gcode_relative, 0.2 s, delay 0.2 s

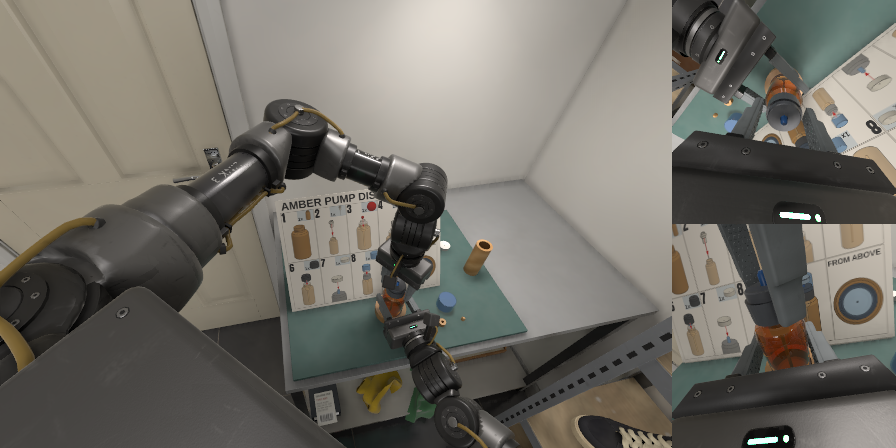R 517 135 80, 65 75 -13, 76 -65 0, 55. L 511 129 136, 1 1 -100, 19 98 1, 56. Base. Head 33 46. Camera 118 44 739, 58 38 -72, 55 -84 0

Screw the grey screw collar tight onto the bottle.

T1 G91 G1 X0.0 Y0.0 Z0.0 A0.0 B0.0 C0.0 S49.1
T2 G91 G1 X0.0 Y0.0 Z0.0 A0.0 B0.0 C0.0 S39.8
